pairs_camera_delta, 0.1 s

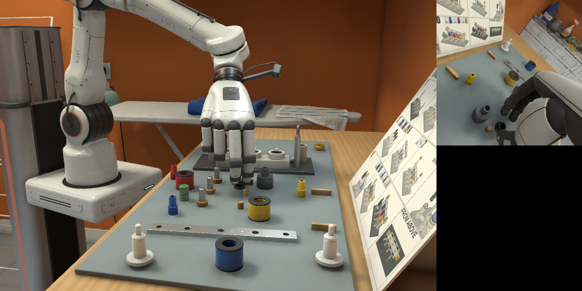R 46 56 851, 1 97 26, 0 26 -97, 26, tips 21 43 177, 34 90 178, 9 90 178, -14 58 93, -30 55 85. Base. Camera 320, -1 -97 -26

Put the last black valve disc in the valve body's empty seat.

position x=+1 y=+16 z=+5 rotation rx=+0.2 ry=+0.6 rz=-0.3 grip=-1 thumb thumb_x=+0 thumb_y=+0 thumb_z=+0 index index_x=+0 index_y=+0 index_z=+0 middle middle_x=+0 middle_y=+0 middle_z=+0 ring ring_x=+0 ring_y=+0 ring_z=+0 little little_x=+1 little_y=+0 little_z=+0
